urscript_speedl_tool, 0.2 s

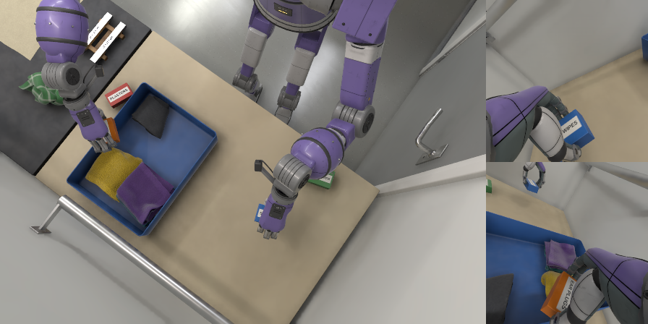R -383 1155 259, 0 100 0, 35 0 -94, 66, tips 16 5 124, 21 86 125, 4 85 125, -13 84 121. L 68 1157 22, 0 100 0, 31 0 95, 46, tips 16 -15 124, 21 -76 125, 4 -76 125, -12 -75 121. Base. Camera 1302, 0 99 15, 100 0 0

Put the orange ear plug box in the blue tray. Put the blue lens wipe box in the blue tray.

speedl(in_tool([0.063, 0.021, 0.009, 0.00, 0.00, -0.65]), a=5) # right
rq_move(120) # right
set_thumb([0.000, 0.000, 0.000]) # right
set_index([0.000, 0.000, 0.000]) # right
set_middle([0.000, 0.000, 0.000]) # right
set_ring([0.000, 0.000, 0.000]) # right
speedl(in_tool([0.067, 0.028, 0.000, -0.04, 0.01, 0.15]), a=5) # left
rq_move(173) # left
set_thumb([0.000, 0.000, 0.000]) # left
set_index([0.000, 0.000, 0.000]) # left
set_middle([0.000, 0.000, 0.000]) # left
set_ring([0.000, 0.000, 0.000]) # left
set_base([0.000, 0.000, 0.00])
